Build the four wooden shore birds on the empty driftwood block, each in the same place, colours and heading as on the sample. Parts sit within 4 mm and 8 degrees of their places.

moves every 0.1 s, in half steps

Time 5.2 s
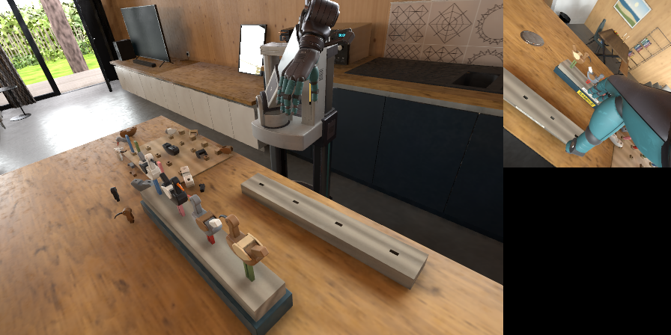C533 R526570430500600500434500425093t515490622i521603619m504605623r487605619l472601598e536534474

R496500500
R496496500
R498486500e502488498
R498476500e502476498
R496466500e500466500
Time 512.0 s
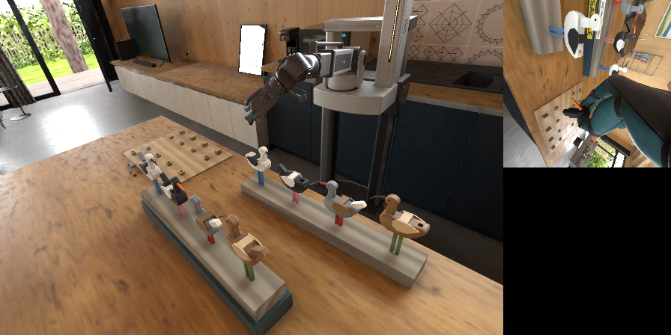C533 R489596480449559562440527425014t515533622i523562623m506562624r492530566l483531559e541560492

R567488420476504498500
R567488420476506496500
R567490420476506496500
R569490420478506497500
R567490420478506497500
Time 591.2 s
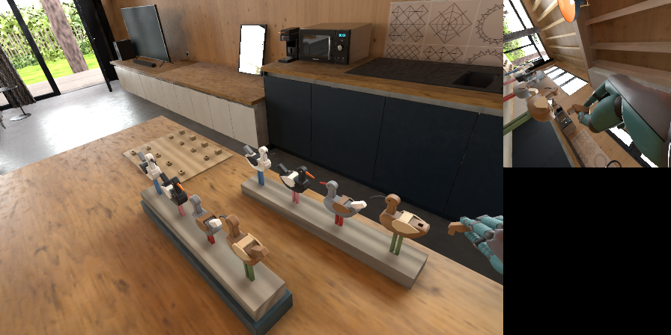C533 R586604342504540591464415539000t517540622i515566623m506534576r492529569l483531561e620602295

R470504554513516491500
R482516531508510495500t500505498i500495499
R493526510i500496499r500500499l501500502
R498520500m500500501r499500500
hold
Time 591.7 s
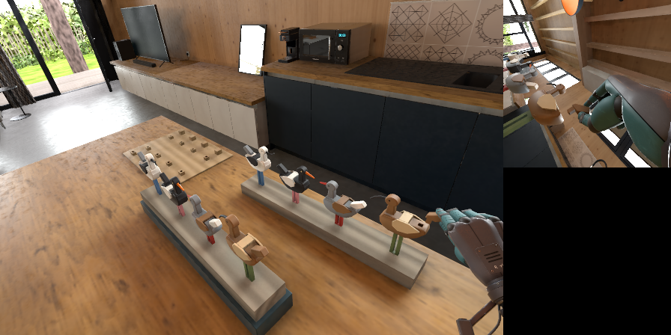C533 R582608350514534593463414537000t517540622i515567622m506534576r492529569l483530562e612608301

Rt499504499m500500502
R500500498
hold
hold
R500500496
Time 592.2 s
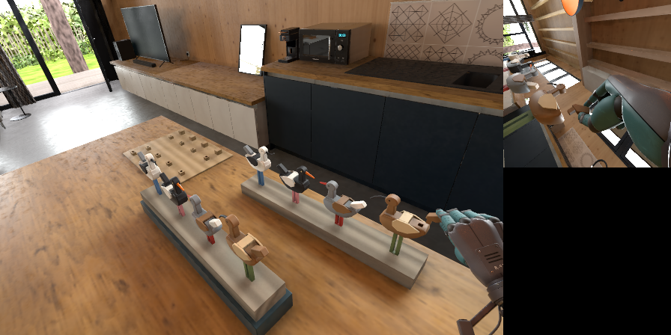C533 R582608350514534593463414537000t516540622i515566622m506534578r491529570l483530562e612608301

R502500496
R502498498500500498500
hold
hold
hold
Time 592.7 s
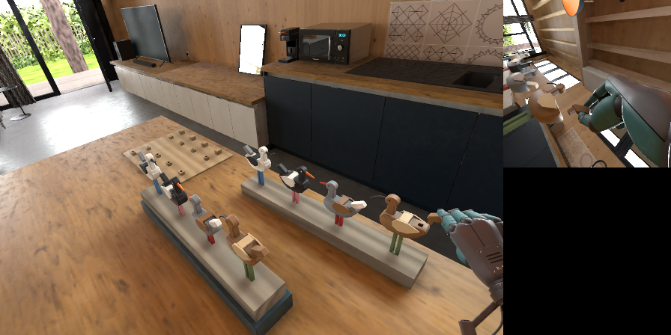C533 R583608350514534593463415537000t516540622i515566622m506534578r491529570l483530562e613608301

R490502503498500498500
R484506507496500498500
R486508507496500498500
R490508503496500498500
R494506502
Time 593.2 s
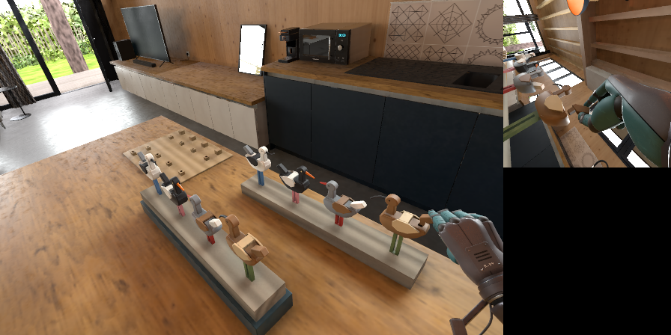C533 R580609351515537592461417539000t516540622i515566622m506534578r491529570l483530562e610608302

hold
hold
Rt501505498r500501500l501501502
hold
R500498498500502498500
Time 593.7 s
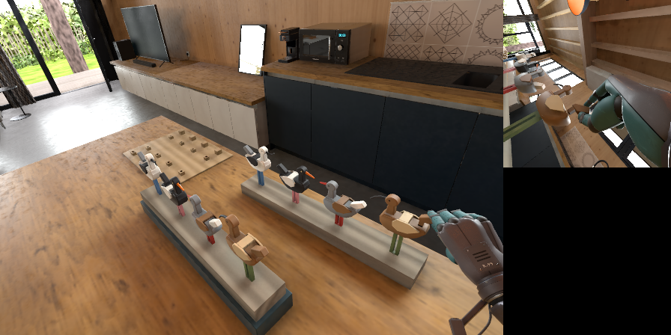C533 R580609351515537592461417539000t517540622i515566622m506534578r492530571l483531563e610608302

R500500498
R498504498
R498508498
R500508500
R500506500
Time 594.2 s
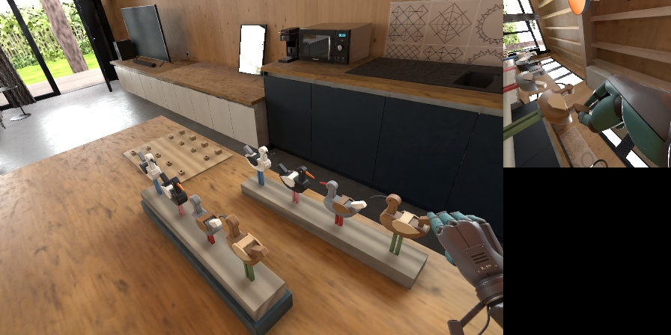C533 R580611351516536592461417540000t517540622i515567622m506534578r492530571l483531563e609609302

R498504500
hold
hold
hold
hold
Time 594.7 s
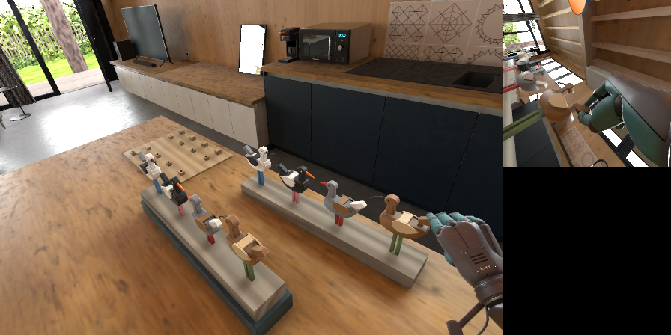C533 R579611351516536592461417540000t517540622i515567622m506534578r492530571l483531563e609610302

hold
hold
R500496498
R500494498
R500492500
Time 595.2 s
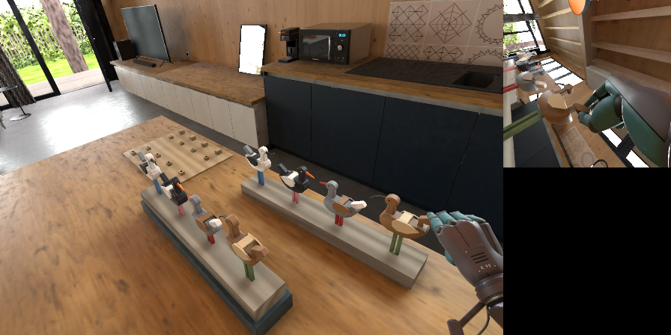C533 R579610351516537592461417540000t517540622i515566622m506534578r492530571l483531563e609609302

R500492500
hold
hold
Rt499504499r500499499
hold
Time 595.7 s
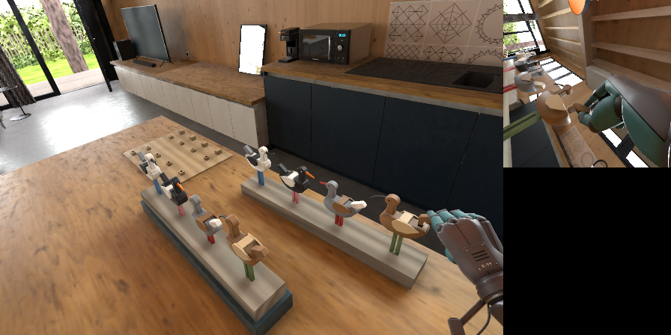C533 R580610351516537592461417540000t516540622i515566622m506534578r492530571l483531563e609608302

hold
hold
R498498498498504494500
R498498498499506490500
R496498498499506490500
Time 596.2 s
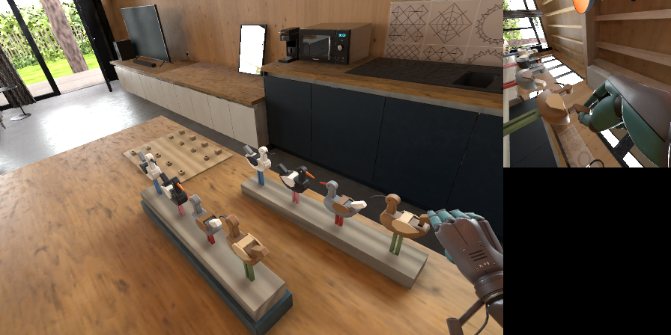C533 R580609351520536591458419542000t516540622i515566622m506534578r492530571l483531563e608608302

R496498498497504492500
R498500498498502496500
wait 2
R500500498
R500502498
R500504498
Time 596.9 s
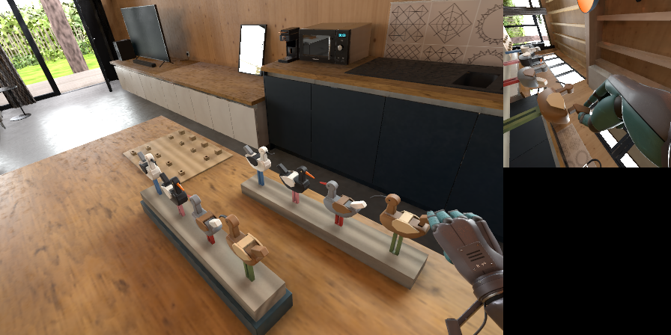C533 R579610351523537590456421543000t516540622i515566622m506534578r492530571l483531563e607607302

R500508498
R498508500
R498508500
hold
hold
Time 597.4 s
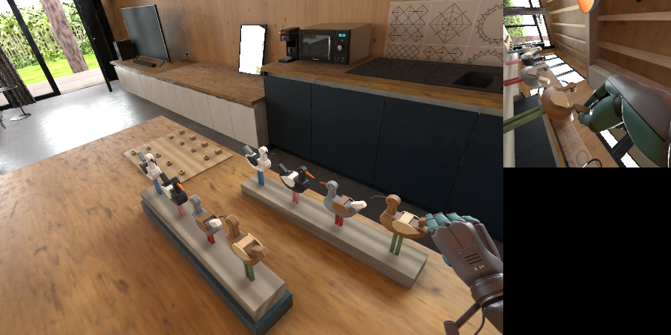C533 R579611351523537590456421543000t516540622i515566622m506534578r492530571l483531563e607609302

hold
hold
R500502500
R500506500
R500508500
R500508498
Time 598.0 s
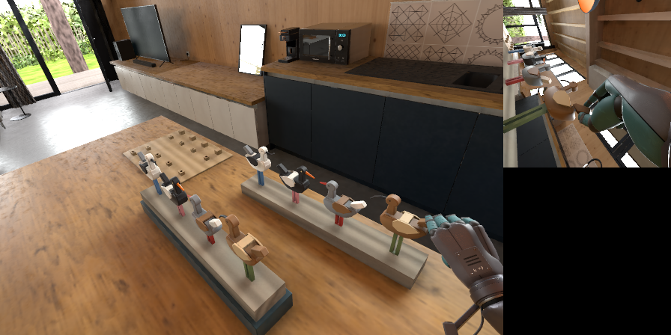C533 R579613351523537590456421543000t516540622i515566622m506534578r492530571l483531563e607610302

R500508498t501505498
R498506498
R498504500
hold
hold
